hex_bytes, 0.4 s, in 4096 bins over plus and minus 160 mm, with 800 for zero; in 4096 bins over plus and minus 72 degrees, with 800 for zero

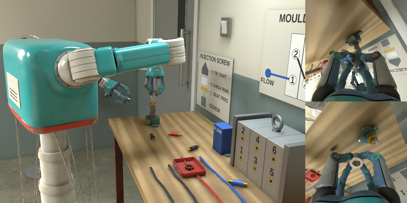R 11 342 1383, 0 100 0, 93 0 38, 25, tips 0 -18 123, 19 0 123, 0 20 122, -19 0 123. L -131 402 1489, 80 57 -19, 5 26 96, 15, tips 0 14 120, 14 0 120, 0 -15 121, -14 0 120. Base. Camera 520, 0 27 96, 100 0 0

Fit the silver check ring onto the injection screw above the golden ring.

AA889380E80080080BEA0800800800800800800800800800800800800800800800800800800FF1800800800800800800800800800800800800800800800
